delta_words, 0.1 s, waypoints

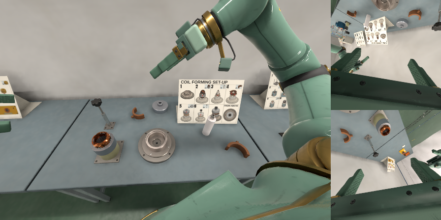R -6 134 308, -76 65 5, -28 -26 -92, 110. L -343 163 167, 64 51 58, -68 3 73, 110. Base. Camera 617, 0 69 72, 100 0 0

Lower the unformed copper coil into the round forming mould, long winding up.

R left 40 down 76 away 30 tipaway 3 ccw 6 tipleft 5 L left 7 down 85 away 23 tipaway 1 cw 1 tipright 1 B500500500
